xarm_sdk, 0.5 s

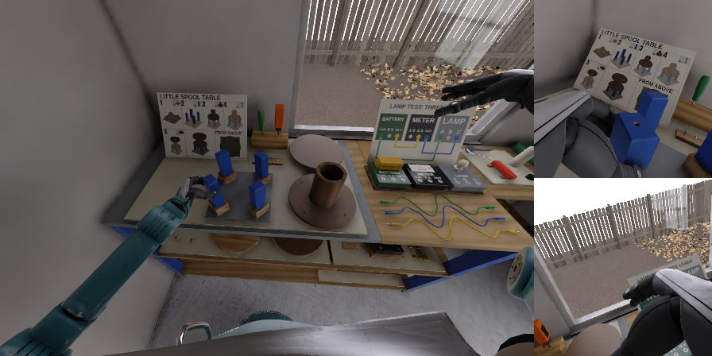R 458 -423 454, 58 58 -57, 70 -71 0, 96, tips 15 -12 123, 21 106 124, 4 106 125. L 525 141 152, 47 -66 -58, -82 -57 -2, 40, tips 15 -19 124, 21 -74 125, 4 -74 125. Base. Head -6 48. Camera 126 -8 626, 66 -7 -74, -10 -99 0
right.set_servo_cartesian([458.5, -423.3, 454.2, 179.9, -55.0, 44.7])
right.set_gripper_position(850)
right.move_thumb(15.1, -12.0, 123.1)
right.move_index(21.2, 105.7, 124.2)
right.move_middle(4.0, 106.3, 125.3)
left.set_servo_cartesian([525.1, 140.6, 151.9, -178.1, -54.6, -56.8])
left.set_gripper_position(356)
left.move_thumb(15.4, -18.6, 124.1)
left.move_index(20.5, -73.6, 125.3)
left.move_middle(3.7, -74.0, 125.0)
base.move(0.0, 0.0, 0.0)
head.move(-5.8, 48.1)

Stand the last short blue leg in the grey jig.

right.set_servo_cartesian([458.6, -423.3, 454.0, 179.9, -55.0, 44.7])
right.move_thumb(15.0, -12.0, 123.1)
right.move_index(21.2, 105.6, 124.3)
left.set_servo_cartesian([525.2, 141.1, 138.4, -178.1, -54.6, -56.8])
left.set_gripper_position(227)
left.move_thumb(16.3, -32.6, 121.4)
left.move_index(21.1, -64.9, 124.2)
left.move_middle(3.9, -69.8, 123.9)
base.move(0.1, 0.0, 0.0)
head.move(-5.6, 48.1)
